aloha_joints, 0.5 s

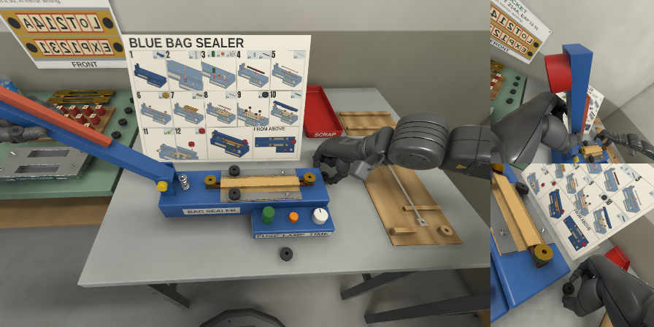R joints 125 68 -125 123 -110 42 -145, 472 -233 19, 1 1 -100, 88 48 1, 16, tips 15 25 124, 15 67 125, 7 45 63, -10 43 56, -22 41 51. L joints 97 97 -83 117 164 -36 11, 432 269 243, -3 -99 -17, -100 3 0, 16, tips 15 -25 124, 15 -66 126, 6 -45 62, -10 -43 55, -22 -41 51. Torso joints 172. Base. Head -4 40. Camera 166 -5 447, 64 -5 -77, -7 -100 1
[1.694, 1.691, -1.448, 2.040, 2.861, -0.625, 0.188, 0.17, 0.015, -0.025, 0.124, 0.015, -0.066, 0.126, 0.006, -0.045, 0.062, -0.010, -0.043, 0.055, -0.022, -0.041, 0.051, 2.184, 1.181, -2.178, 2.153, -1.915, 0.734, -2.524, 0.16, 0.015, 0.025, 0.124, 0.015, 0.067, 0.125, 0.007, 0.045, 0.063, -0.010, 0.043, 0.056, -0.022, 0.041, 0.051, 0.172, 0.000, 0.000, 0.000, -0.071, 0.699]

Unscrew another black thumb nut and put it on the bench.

[1.694, 1.691, -1.447, 2.040, 2.860, -0.627, 0.190, 0.01, 0.017, -0.040, 0.121, 0.017, -0.051, 0.122, 0.006, -0.045, 0.062, -0.010, -0.043, 0.055, -0.021, -0.041, 0.051, 2.229, 1.191, -2.152, 2.158, -1.843, 0.779, -2.564, 0.18, 0.015, 0.024, 0.124, 0.015, 0.070, 0.125, 0.007, 0.043, 0.071, -0.010, 0.039, 0.063, -0.021, 0.040, 0.057, 0.172, 0.000, 0.000, 0.000, -0.070, 0.699]
